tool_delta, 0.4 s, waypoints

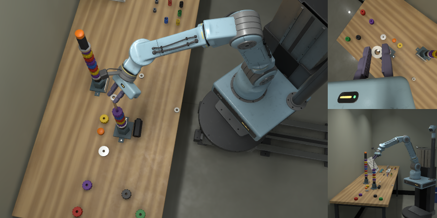R -171 1110 458, -57 67 -48, -64 0 77, 22. Base. Camera 2211, 1 94 34, 100 -1 0

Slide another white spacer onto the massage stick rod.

R450500552500500500490 B500500500
